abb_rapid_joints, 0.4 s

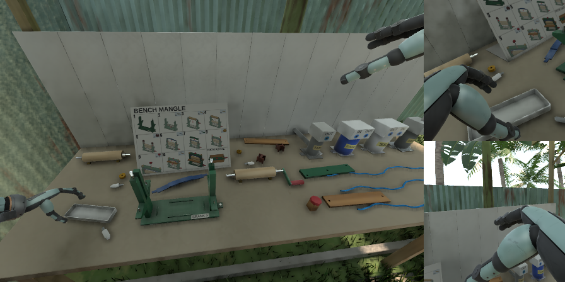R joints 33 116 28 139 96 -88 153, 378 -247 540, 79 38 -49, 59 -68 43, 81, tips 13 -10 103, 18 89 104, 3 90 105. L joints 8 65 1 89 117 -65 12, 469 421 86, 0 -51 -86, -99 12 -7, 68, tips 13 1 104, 18 -80 105, 4 -80 105. Torso joints 272. Base. Camera 133 -6 576, 81 -7 -58, -8 -100 1
T_ROB_R: MoveAbsJ [32.6,116.1,28.5,139.1,96.5,-88.2,153.0], vmax, fine, tool0;
T_ROB_R: g_MoveTo 80.6;
T_ROB_R: Set_thumb [12.6,-10.3,103.3];
T_ROB_R: Set_index [17.8,89.0,104.3];
T_ROB_R: Set_middle [3.4,89.6,105.3];
T_ROB_L: MoveAbsJ [8.3,64.8,1.4,89.3,116.6,-65.3,11.5], vmax, fine, tool0;
T_ROB_L: g_MoveTo 67.9;
T_ROB_L: Set_thumb [12.8,0.9,104.3];
T_ROB_L: Set_index [17.7,-79.6,105.1];
T_ROB_L: Set_middle [3.5,-79.6,105.2];
Set_torso [271.8];
Set_base [0.0,0.0,0.0];

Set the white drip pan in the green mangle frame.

T_ROB_R: MoveAbsJ [32.8,116.0,28.6,139.2,96.8,-88.5,153.0], vmax, fine, tool0;
T_ROB_L: MoveAbsJ [17.9,61.5,-6.2,78.8,114.4,-69.8,7.8], vmax, fine, tool0;
T_ROB_L: Set_thumb [12.9,1.2,104.0];
T_ROB_L: Set_index [17.7,-79.6,105.0];
T_ROB_L: Set_middle [3.5,-79.8,105.2];
